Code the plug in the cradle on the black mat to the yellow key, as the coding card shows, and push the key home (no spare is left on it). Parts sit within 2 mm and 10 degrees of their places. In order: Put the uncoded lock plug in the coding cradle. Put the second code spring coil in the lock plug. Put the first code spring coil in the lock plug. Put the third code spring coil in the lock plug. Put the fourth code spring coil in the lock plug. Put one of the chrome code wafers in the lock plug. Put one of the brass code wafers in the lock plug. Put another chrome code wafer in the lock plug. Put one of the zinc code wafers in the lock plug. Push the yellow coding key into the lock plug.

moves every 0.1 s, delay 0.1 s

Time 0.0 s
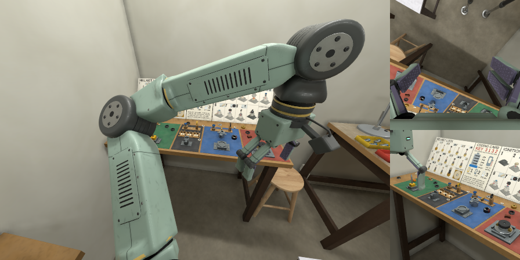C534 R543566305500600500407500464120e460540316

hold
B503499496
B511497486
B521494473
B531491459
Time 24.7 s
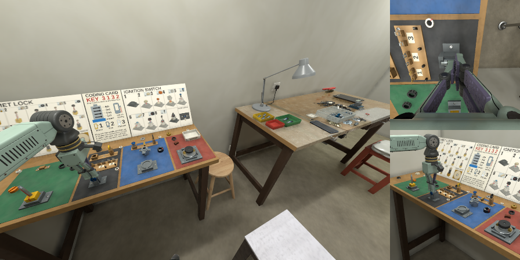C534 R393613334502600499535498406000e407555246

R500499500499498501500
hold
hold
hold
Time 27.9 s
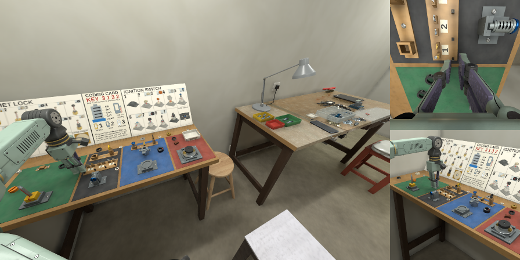C534 R370619346501600500537500407014e407563264

R500506500
hold
hold
hold
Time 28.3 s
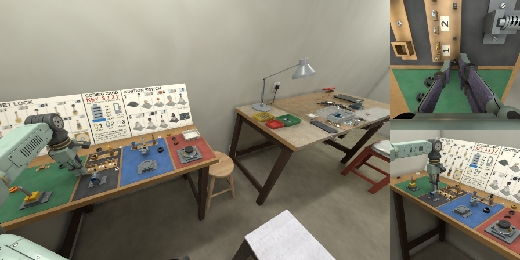C534 R369622346500600500537500407014e407564264

hold
hold
hold
R500500500500500500486
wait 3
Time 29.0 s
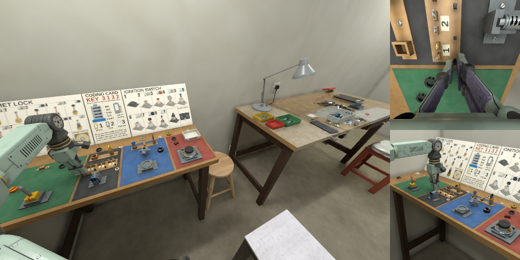C534 R369622346500600500537500407003e407564264

hold
hold
hold
hold
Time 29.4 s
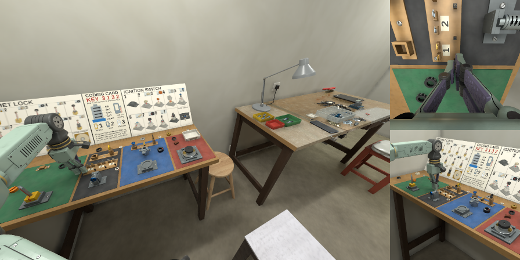C534 R369622346500600500537500407001e407564264

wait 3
R500499500
hold
R500497500
R504489499
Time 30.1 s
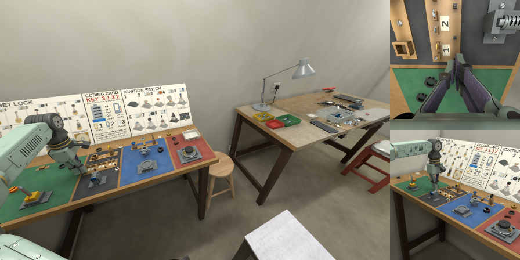C534 R369622346500600500537500407000e407564264

R509480497
R520477491
R530480486
R533488484
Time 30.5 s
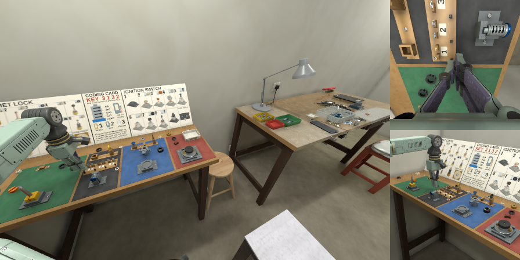C534 R374615344499600501537501407000e407560260

R533495483499500499500
R528499485
R522499488
R516499492
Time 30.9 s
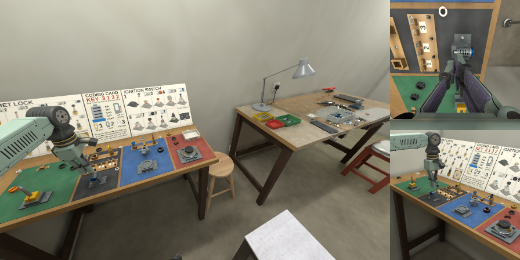C534 R387611338499600500537501407000e407555249

R511500495
R505500498
R501500499
hold
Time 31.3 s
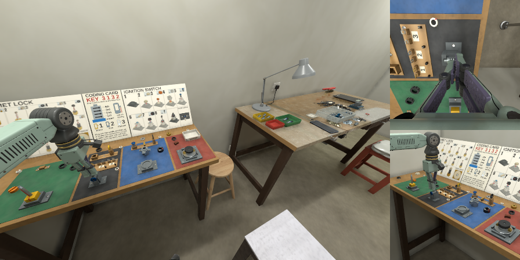C534 R392611335500600500537500407000e407554246

hold
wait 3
R500505501499500500500
R500508501498500501500
R500506501
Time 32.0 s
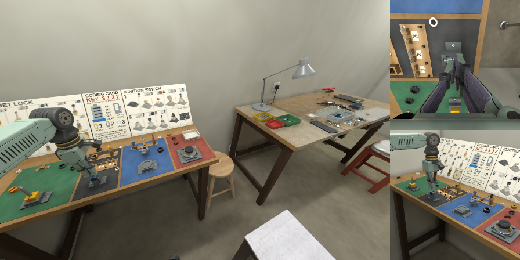C534 R392612335500600499537499407000e407554246

hold
hold
hold
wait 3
R500500500502499500500
